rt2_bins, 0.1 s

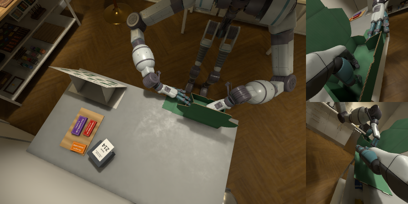R 610 -187 819, 3 28 -96, 9 96 28, 35, tips 72 128 92, 37 176 120, 5 189 125. L 645 69 873, -1 0 -100, -70 71 0, 26, tips 21 -34 153, 30 -80 154, 5 -82 154. Base. Camera 1076 -120 1893, -34 -18 -93, -36 93 -5

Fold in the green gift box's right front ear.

0 122 135 128 128 128 128 180 128 128 128 128 128 128 128 128 128 128 128 128 128 128 128 200 128 128 128 128 128 128 128 128 128 128 128 128
